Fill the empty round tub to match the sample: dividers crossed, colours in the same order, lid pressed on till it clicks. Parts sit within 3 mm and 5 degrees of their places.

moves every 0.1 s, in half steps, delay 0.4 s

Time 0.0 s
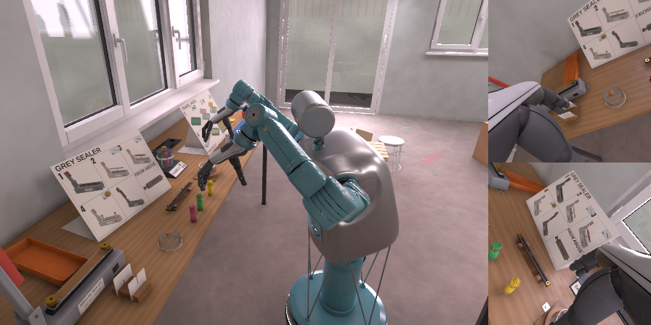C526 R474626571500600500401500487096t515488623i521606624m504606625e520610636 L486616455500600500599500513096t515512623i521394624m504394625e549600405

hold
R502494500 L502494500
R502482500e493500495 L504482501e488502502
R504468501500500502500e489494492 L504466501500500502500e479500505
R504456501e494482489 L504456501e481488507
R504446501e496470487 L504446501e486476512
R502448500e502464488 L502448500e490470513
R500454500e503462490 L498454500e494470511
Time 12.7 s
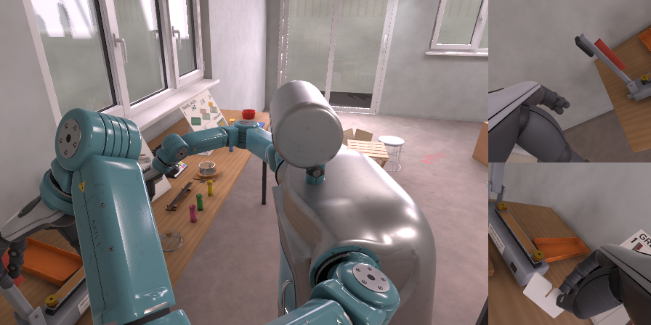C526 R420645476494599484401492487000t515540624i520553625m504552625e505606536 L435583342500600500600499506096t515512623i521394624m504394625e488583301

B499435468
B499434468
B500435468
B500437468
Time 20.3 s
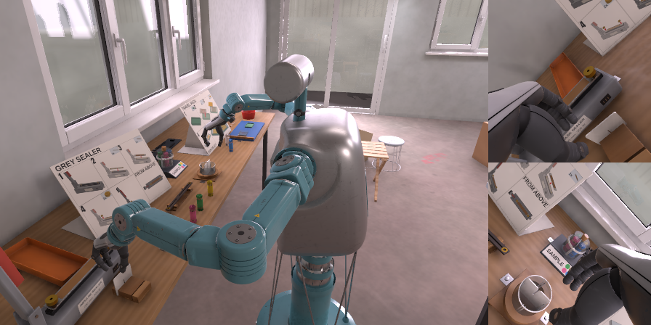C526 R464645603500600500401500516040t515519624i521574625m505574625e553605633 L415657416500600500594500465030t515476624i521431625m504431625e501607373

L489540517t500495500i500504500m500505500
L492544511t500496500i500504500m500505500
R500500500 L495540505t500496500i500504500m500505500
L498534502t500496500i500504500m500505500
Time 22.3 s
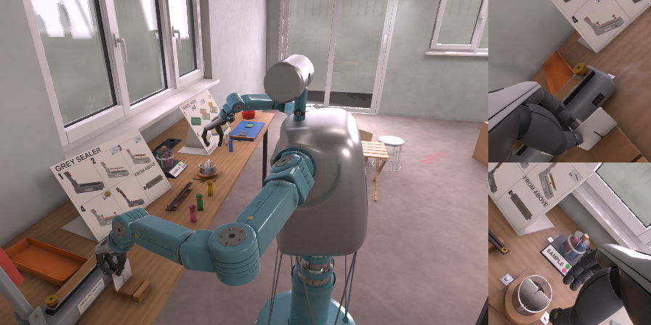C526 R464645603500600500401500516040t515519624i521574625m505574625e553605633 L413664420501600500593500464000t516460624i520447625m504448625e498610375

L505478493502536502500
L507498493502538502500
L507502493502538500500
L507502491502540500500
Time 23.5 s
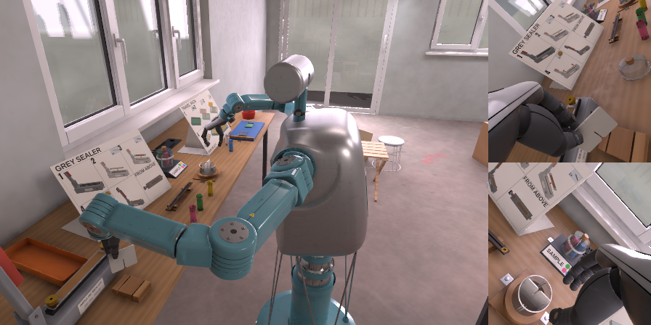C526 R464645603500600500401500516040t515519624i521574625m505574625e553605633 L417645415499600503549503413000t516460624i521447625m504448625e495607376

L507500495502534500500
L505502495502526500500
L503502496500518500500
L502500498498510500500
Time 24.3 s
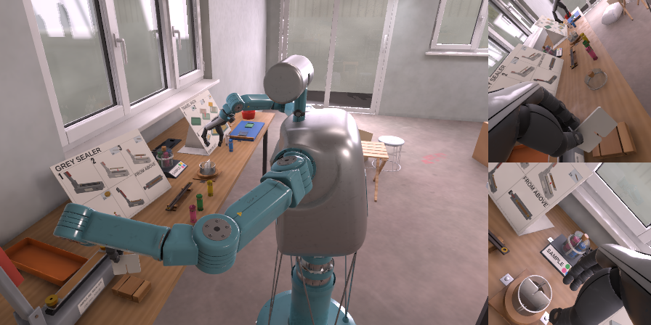C526 R464645603500600500401500516040t515519624i521574625m505574625e553605633 L419646413499600506508506400000t516460624i521447625m504448625e487609381

B500495498
B500489496
B501482494
B501475491
B502468489
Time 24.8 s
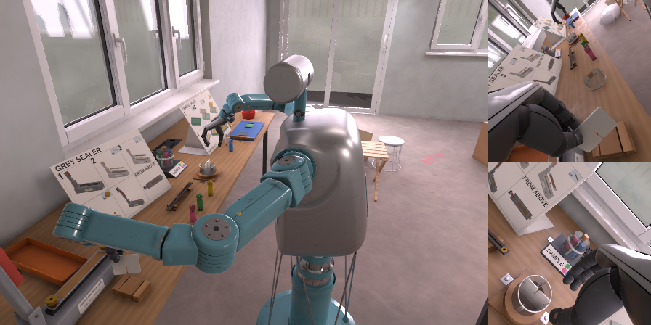C526 R464645604500600500401500517040t515519624i521574625m505574625e553605634 L419646414499600506507506400000t516460624i521447625m504448625e487609382

B502461487
B502455485
Lt500492497i500505498 B502449483
B502445481
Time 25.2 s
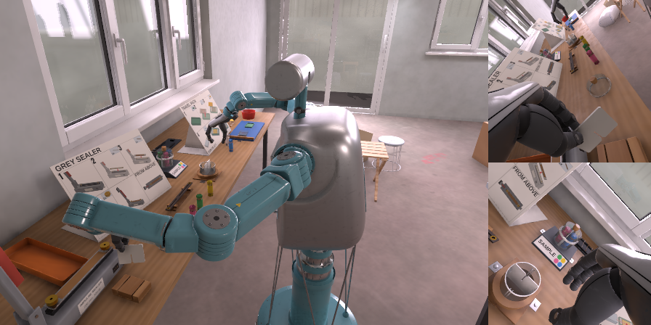C526 R469645615500600500402500519040t515519624i521574625m505574625e557605641 L419646426500600506505506400000t516460624i521447625m504448625e486609390

B502441480
B502438479
B502435477
B502432476
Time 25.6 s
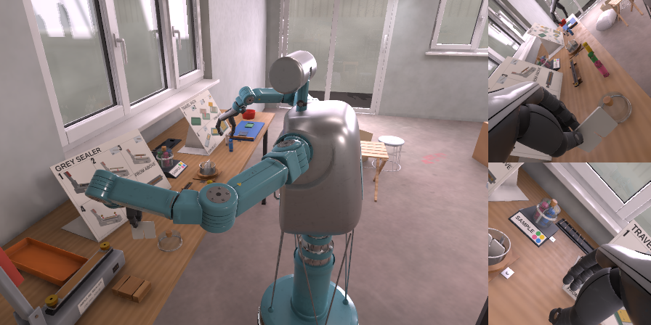C526 R479645640500600500403500524040t515519624i521574625m505574625e568605661 L421646454500600506500506400000t516460624i521447625m504448625e486609414

B502431477
B502431477
B502432476
B502433477
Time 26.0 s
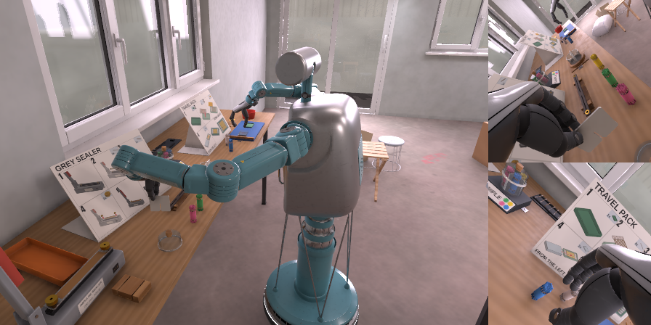C526 R498645679500600500405500531040t515519624i521574625m505574625e590605695 L425646498500600506492506400000t516461623i521448625m504448625e487609456

B502435478
B502438479
B502441480
B502445481
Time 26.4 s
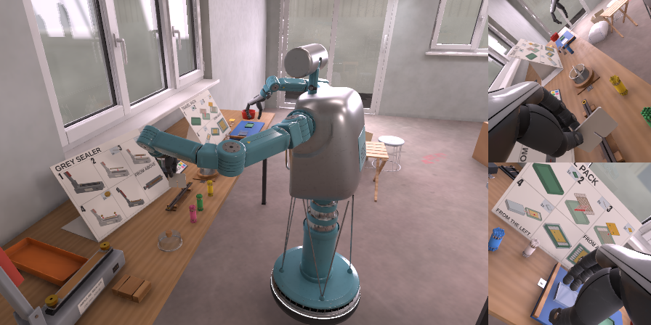C526 R519645714500600500408500538040t515519624i521574625m505574625e612605723 L433646539501600505485505401000t516461623i521448625m504448625e492609492

B501451483
B501457485
B502462487
B502468489
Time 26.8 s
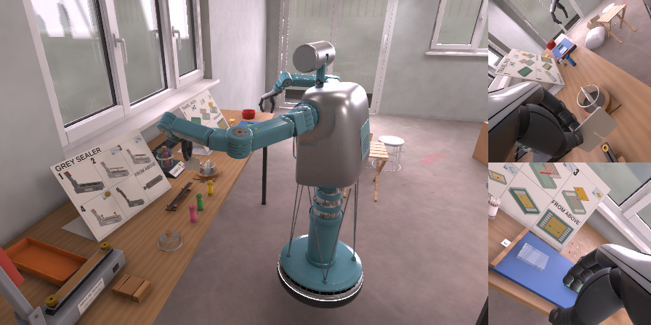C526 R539645743500600500410500544040t515519624i521574625m505574625e633605746 L442646573501600505479505402000t516461623i521448625m504448625e498609524

B501475491
B500483494
B500490497
hold
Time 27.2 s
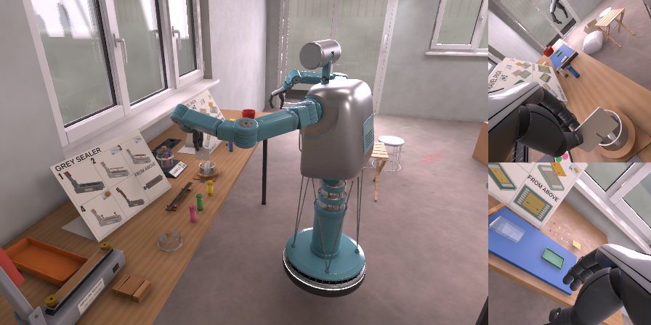C526 R553646761500600500412500548040t515519624i521574625m505574625e647605760 L449646596501600505475505403000t516461623i521448625m504448625e503609544

hold
hold
hold
hold
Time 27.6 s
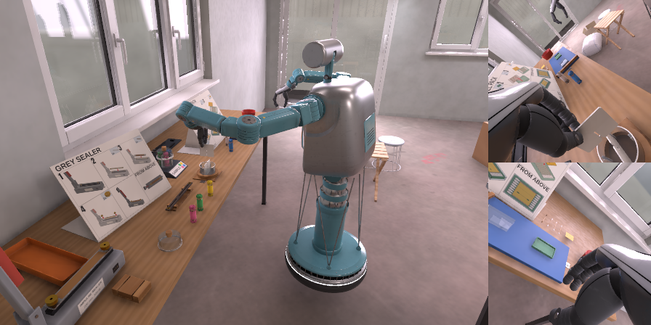C526 R558645766500600500413500549040t515519624i521574625m505574625e651605764 L451646602501600505474505404000t516461623i521448625m504448625e504609549

L500506498502506498500
L500514498505510497500
L500526498502510498500
L500536498500508498500
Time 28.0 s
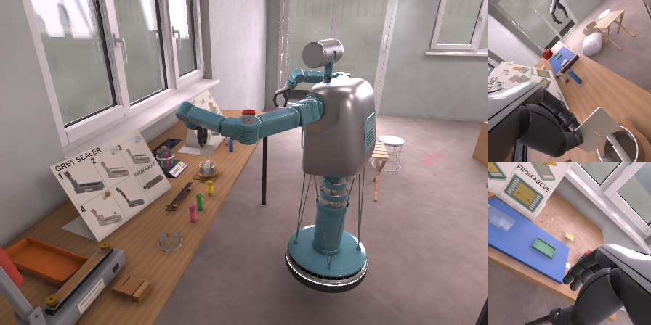C526 R557645766500600500413500549040t515519624i521574625m505574625e651605764 L451646602501600505474506404000t516461623i521448625m504448625e504609549

L500538498
L500532500
L500518500
hold
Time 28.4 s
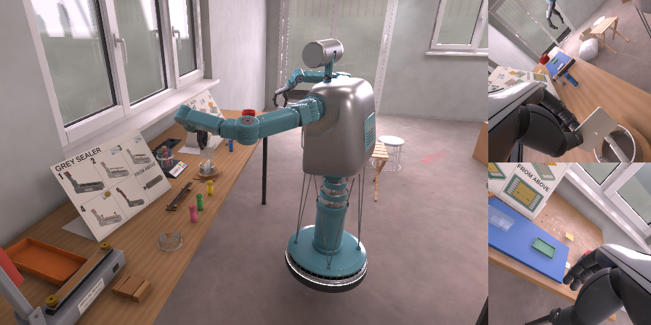C526 R557645766500600500413500549040t515519624i521574625m505574625e651605764 L451651601503600507467508406000t516461623i521448625m504448625e503611551

L500502500
hold
hold
Lt500492498m501504498
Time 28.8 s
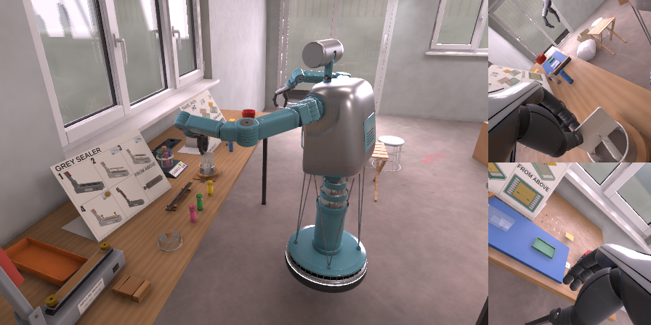C526 R557645766500600500413500549040t515519624i521574625m505574625e651605764 L452655601504600507467508406000t516461623i521448625m504448625e503612551

L498500500
L498500498
hold
hold
hold
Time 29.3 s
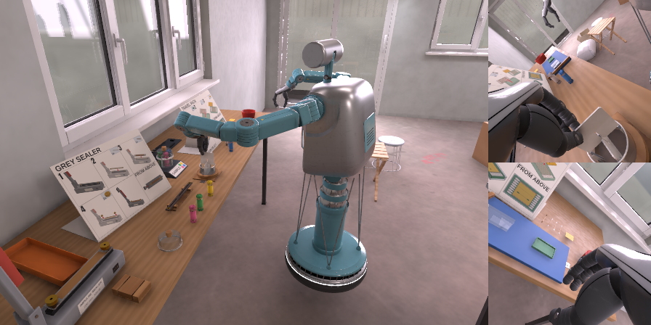C526 R557645766500600500413500549040t515519624i521574625m505574625e651605764 L451656601504600507467508406000t515461624i521448625m504448625e503612552

L500502500500500502500
L500506500
L500516500
L500524500
L500526502
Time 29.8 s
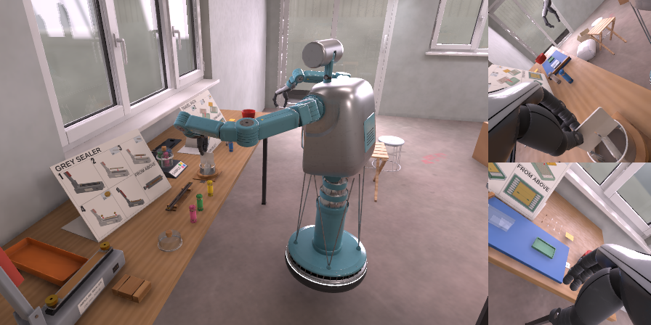C526 R557645766500600500413500549040t515519624i521574625m505574625e651605764 L451655601504600507467508406000t516461624i521448625m505448625e503612552

L500528502
L500530500
L500530500
L500528500
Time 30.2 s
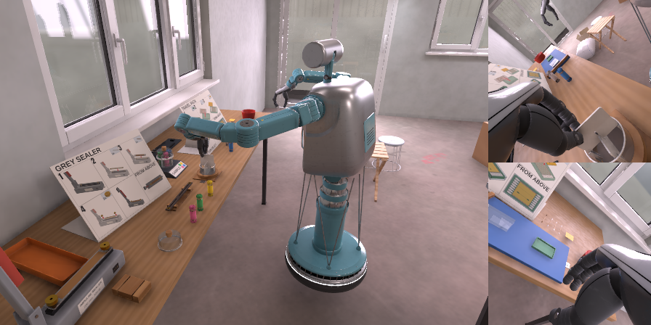C526 R557645766500600500413500549040t515519624i521574625m505574625e651605764 L451659601503600507467508406000t516461624i521448625m505448625e504614551

L500524500
L500514500
hold
hold
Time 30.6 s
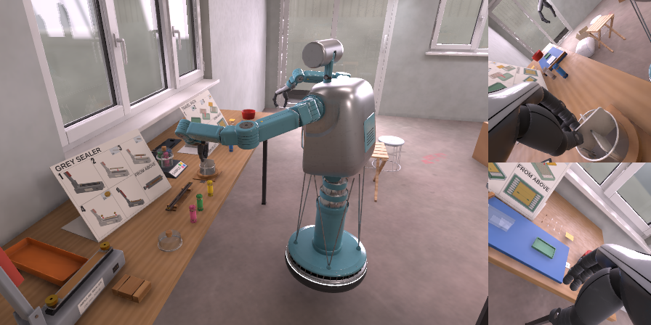C526 R557645766500600500413500549040t515519624i521574625m505574625e651605764 L451666601503600507467508406000t516461624i521448625m505448625e504616552

Lt500493498i500503499m500503499
Lt500498499i500501499m500501499
Lt500501500i500499500m500499500
Lt500502500i500499500m500499500
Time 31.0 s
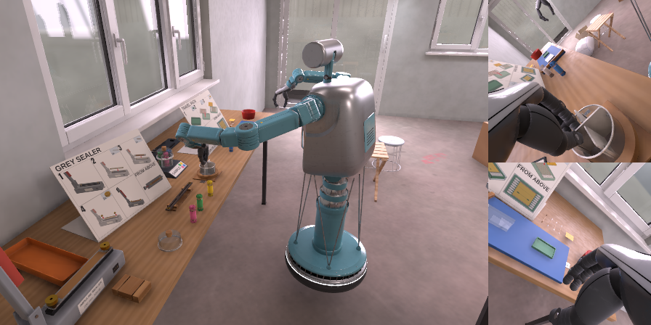C526 R557645766500600500413500549040t515519624i521574625m505574625e651605764 L451668601503600507467508406000t516461624i521447625m505448625e504617552

Lt500502500i500498500m500498500
Lt500502500i500498500m500497500
Lt500504500i500496500m500496500
Lt500503500i500496500m500494500
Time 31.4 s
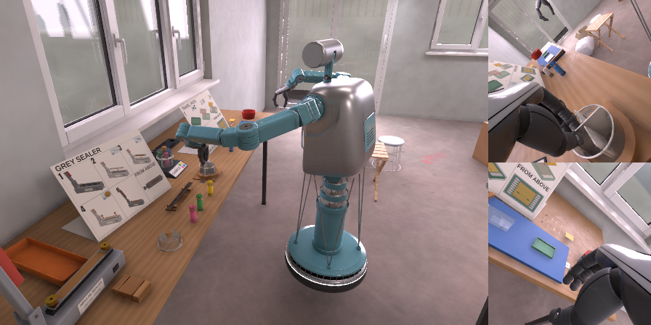C526 R557645766500600500413500549040t515519624i521574625m505574625e651605764 L451668601503600507467508406001t516462624i521446625m505447625e504617552

hold
Li500498500
L500498500
L500480500m499500500
